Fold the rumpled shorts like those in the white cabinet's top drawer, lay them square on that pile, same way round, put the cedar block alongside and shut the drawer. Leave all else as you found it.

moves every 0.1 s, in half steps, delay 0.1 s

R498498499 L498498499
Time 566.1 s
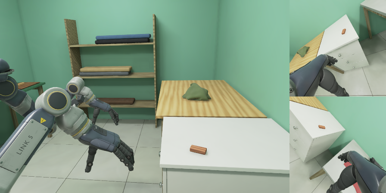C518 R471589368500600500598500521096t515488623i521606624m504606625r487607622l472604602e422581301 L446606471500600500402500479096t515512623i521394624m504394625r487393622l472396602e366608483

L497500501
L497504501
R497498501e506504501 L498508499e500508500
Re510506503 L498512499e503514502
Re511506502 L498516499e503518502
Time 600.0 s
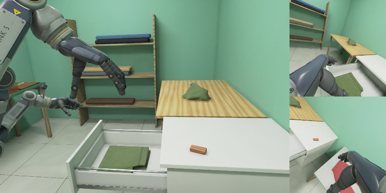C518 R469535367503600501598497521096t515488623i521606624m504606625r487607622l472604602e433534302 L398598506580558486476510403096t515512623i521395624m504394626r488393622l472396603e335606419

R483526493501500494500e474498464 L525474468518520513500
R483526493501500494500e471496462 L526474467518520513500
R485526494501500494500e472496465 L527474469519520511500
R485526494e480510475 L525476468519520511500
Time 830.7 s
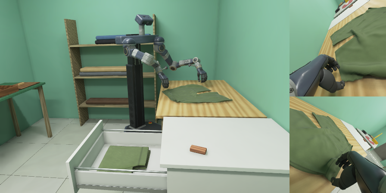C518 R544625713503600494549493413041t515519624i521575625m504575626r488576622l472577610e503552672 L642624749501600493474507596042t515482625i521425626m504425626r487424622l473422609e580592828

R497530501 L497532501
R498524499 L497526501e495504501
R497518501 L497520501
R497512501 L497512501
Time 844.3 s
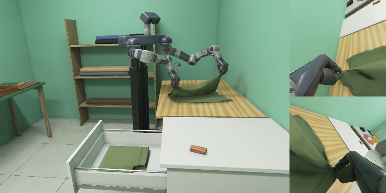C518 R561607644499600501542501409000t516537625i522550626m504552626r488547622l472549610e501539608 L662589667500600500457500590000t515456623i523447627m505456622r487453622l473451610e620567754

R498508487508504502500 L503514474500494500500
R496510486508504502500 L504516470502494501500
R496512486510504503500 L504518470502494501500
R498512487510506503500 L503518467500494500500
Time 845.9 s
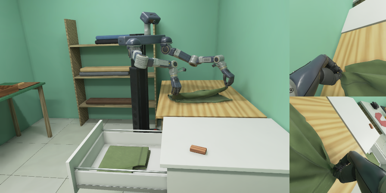C518 R561619634491595529527530409000t516537625i522550626m504551626r488547622l472549610e490546606 L667609643497600503442496581000t515456623i523447627m505456622r487453622l473451610e618566732

R497518494509504501500 L501530482501494498500
R498516492508504502500 L501532482500496500500
R497516494510502503500 L503532483500496500500
R499516495510502503500 L502532485500494500500
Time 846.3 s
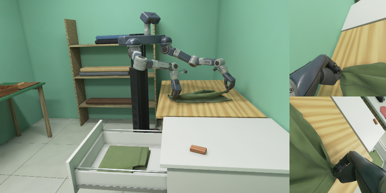C518 R560623633491593535525536410000t516537625i522550626m504551626r488547622l472549610e488549606 L668616638497600504439495579000t515456623i523447627m505456622r487453622l473451610e615566726

R499516495508504502500 L502532485
R498516496508504502500 L501532487500496500500
R498514496508502502500 L502528489498496499500
R499512497506502501500 L502522492498496499500
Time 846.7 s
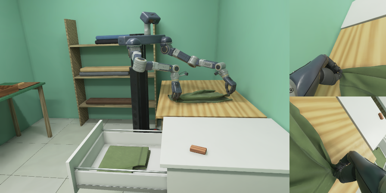C518 R560627632490590542521543412000t516537625i522550626m504551626r488547622l472549610e487552606 L669624635496600504436494577000t515456623i523447627m505456622r487453622l473451610e613566719

R498508499504502500500 L500516496500496500500
R498506499 L497510498
L497504501
R499500502500500500500
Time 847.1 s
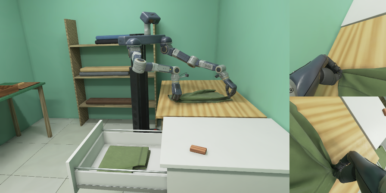C518 R560629631489588545520547414000t516537625i522550626m504551626r488547622l472549610e487554607 L670628633496600504434495575000t515456623i523447627m505456622r487453622l473451610e611566716

hold
hold
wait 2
L497498505
hold
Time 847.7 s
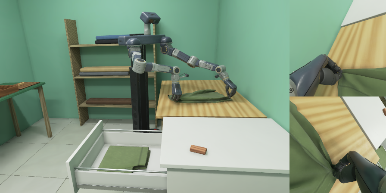C518 R560629631489588546520547414000t516537625i522550626m504551626r488547622l472549610e487554607 L670628633497600504434495575000t515456623i523447627m505456622r487453622l473451610e611566716

hold
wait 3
Rt503530486i497483493m501492496r500502500l500501500 Lt503476488i496519492m500501499r500499500l499498500
Rt501514494i499497498m500503498r500507500l499507501 Lt502492495i498506497m499490502r499490501l499493500
Rt500493499i499515500m500517501r499518501l499519501 Lt500514501i499488500m499479503r499480501l498481501
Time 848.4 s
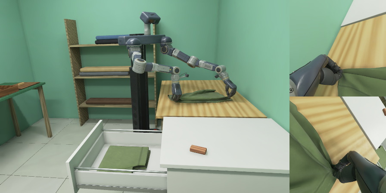C518 R560629631489588545520547414000t516537625i522550626m504552626r488548622l472550610e487554607 L670628633496600504434495575000t515455623i525448626m505455623r487452622l472450610e611566716

Rt499484500i500520501m500520500r500520500l500521500 Lt500525502i497485499m499474504r500480500l499479500
Rt499480501i499521499m500517500l501515499 Lt501528503i498481499m500483502l500486500
Rt499487500i499512499m500508499r501508499 Lt500515501i498487499m500490500r501491499l501493499
Rt500496500i499504499r500506500l501505499 Lt500504500i499494500l501494499
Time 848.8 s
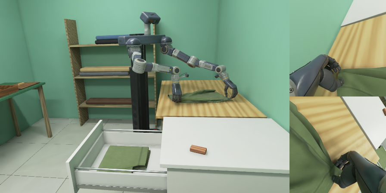C518 R560629631489588546520547414034t515522625i521571626m504572625r487568622l472571610e487554607 L670628633497600504434495575033t515478625i522430625m504431626r487431622l471430610e611566716

hold
Rr500503500
hold
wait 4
R497494501 L496492502
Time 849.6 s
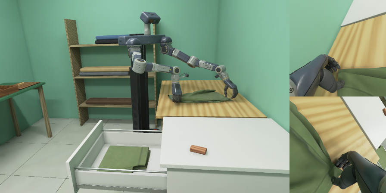C518 R560629631489588546520547414037t515521625i521573625m504573625r488573622l472575609e487554607 L670628633496600504434495575037t515479624i521427626m504428625r487427622l472425609e611566716

R497486501 L496484502499500497500
R499474502e502484497 L497472505496500495500
R499460502e503476495 L497462505494500494500e512500530
R498450503500498500500e500472496 L497450505492500493500e517496531
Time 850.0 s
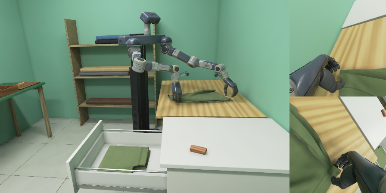C518 R560624631489588545520547414037t515521625i521573625m504573625r488573622l472575609e487551606 L670623634500600501434499575037t515479624i521427626m504428625r487427622l472425609e613567721

R498442503498494499500 L495438504491500492500
R500440504495490497500 L495434509493500496500
R500444504490484494500 L493434517
R499450509488480493500 L489436526
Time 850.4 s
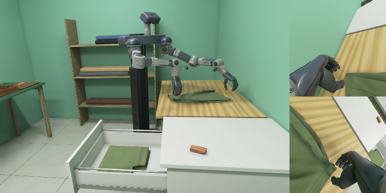C518 R560613632489590542526544414037t515521625i521573625m504573625r488573622l472575609e486546605 L669611635503600497434505575037t515479624i521427626m504428625r487427622l472425609e616566726

R502452513488478493500e499470497 L486444536502500501500
R504454514488478493500e505466499 L484450544503500502500
R503456518488480493500 L483454550e514494540
R502458520488480493500 L481460553e511496545
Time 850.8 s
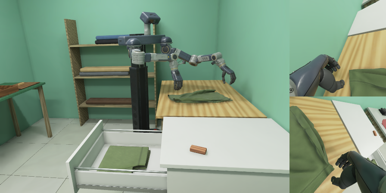C518 R561602634488595530544532416037t515521625i521573625m504573625r488573622l472575609e486537604 L666599644503600498434503575037t515479624i521427626m504428625r487427622l472425609e619565737

R504460521488478493500 L480460555501500503500e506496545
R504466525488478493500 L478470559502500504500
R506466526489478491500 L479472560
R506472526489478491500 L478476561
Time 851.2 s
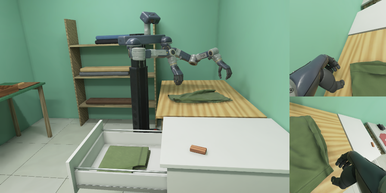C518 R563594639489598519559522422037t515521625i521573625m504573625r488573622l472575609e487532605 L662591657502600499434502575037t515479624i521427626m504428625r487427622l472425609e620566748

R506476529488480493500 L478478561
R506482529490482494500 L480482558503500502500
R506488526490484494500 L482488552e498502536
R504492521491486495500 L484490539e498500531
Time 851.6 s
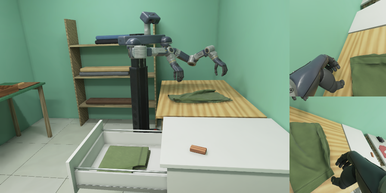C518 R564590644492599509570512430037t515521625i521573625m504573625r488573622l472575609e491529606 L658588669501600500434501575037t515479624i521427626m504428625r487427622l472425609e619568758

R502496517495490497500 L487492530
R498498511497494498500 L492496518
R498500503 L495498509
hold
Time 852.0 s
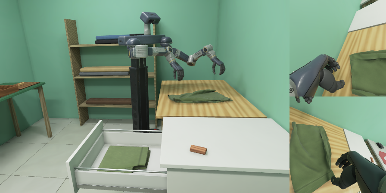C518 R565589646493600505574509433037t515521625i521573625m504573625r488573622l472575609e492529606 L656587673501600500434501575037t515479624i521427626m504428625r487427622l472425609e618569761

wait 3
L498498499
hold
L497498498
hold
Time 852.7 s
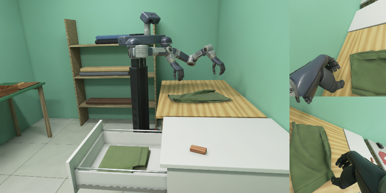C518 R565590646493600506574509433037t515521625i521573625m504573625r488573622l472575609e492529606 L656587673501600500434500575037t515479624i521427626m504428625r487427622l472425609e618569761

L497498501
hold
L498502496500502500500
L497510489500504500500
L495522476500506500500
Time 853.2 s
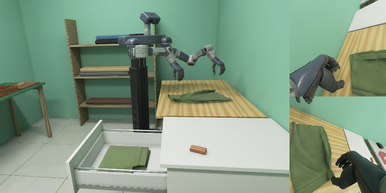C518 R565590646493600506574509433037t515521625i521573625m504573625r488573622l472575609e492529606 L656587673501600500434500575037t515479624i521427626m504428625r487427622l472425609e618569761

L495534465500510500500
L494544455500514500500
L492554447500516500500
L491560439500518500500
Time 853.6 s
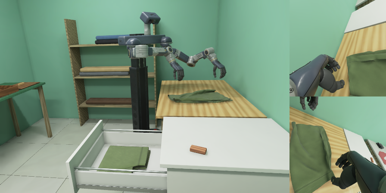C518 R565590646493600506574509433037t515521625i521573625m504573625r488573622l472575609e492529606 L656596664500600500441500581037t515479624i521427626m504428625r487427622l472425609e617572754

L491562435500518500500
L491562435498518499500e495504453
L492562438498518499500e496502451
L492556442498516499500e492502449
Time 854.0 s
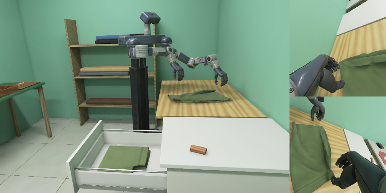C518 R565590646493600506574509433037t515521625i521573625m504573625r488573622l472575609e492529606 L654610650500600501453499588037t515479624i521427626m504428625r487427622l472425609e616573744

L494548450498514499500
L495538460498512499500
L495528472498508499500
L497516482498506499500
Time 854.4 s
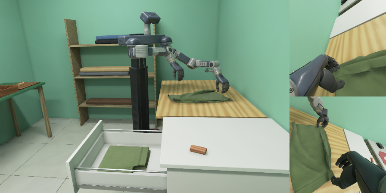C518 R565590646493600506574509433037t515521625i521573625m504573625r488573622l472575609e492528606 L653620640499600501462499592037t515479624i521427626m504428625r487427622l472425609e615573736

hold
L498498499
hold
hold
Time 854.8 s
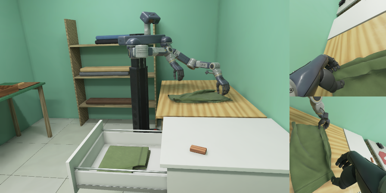C518 R565590646493600506574509433037t515521625i521573625m504573625r488573622l472575609e492529606 L653622638500600500464500593037t515479624i521427626m504428625r487427622l472425609e614574734

L499504502
L499510502
L497516501
L497518501
L497520501
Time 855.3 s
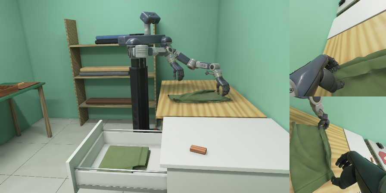C518 R565590646493600506574509433037t515521625i521573625m504573625r488573622l472575609e492529606 L653624638500600500464500593037t515479624i521427626m504428625r487427622l472425609e614574734

L499522502
L498522503
L498520503500498500500
L499516502
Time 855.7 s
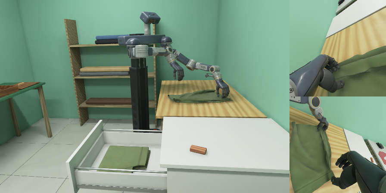C518 R565590646493600506574509433037t515521625i521573625m504573625r488573622l472575609e492529606 L653630638500600500464500593037t515479624i521427626m504428625r487427622l472425609e612577733

L497512501
hold
hold
hold
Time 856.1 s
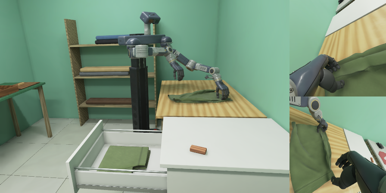C518 R565590646493600506574509433037t515521625i521573625m504573625r488573622l472575609e492529606 L653632638500600500463500593037t515479624i521427626m504428625r487427622l472425609e611577733

L499498502t500494500i500506500m500505500r500505500l500506500
hold
Lt500494500i500506500m500505500r500505500l501506500
Lt500495500i500506500m500506500r500505500l501505500
Lt500496500i500506500m500506500r500505500l500505500
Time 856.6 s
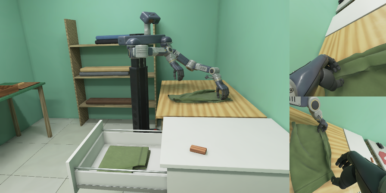C518 R565590646493600506574509433037t515521625i521573625m504573625r488573622l472575609e492529606 L653632638500600500463500593025t515473625i521434626m504433626r487432622l472431609e612577733

Lt500496500i500506500m500506500r500505500l500505500
Lt500495500i500506500m500506500r500505500l500505500
Lt499495500i500506500m500506500r500505500l500505500
Lt499495500i500506500m500506500r500505500l500505500
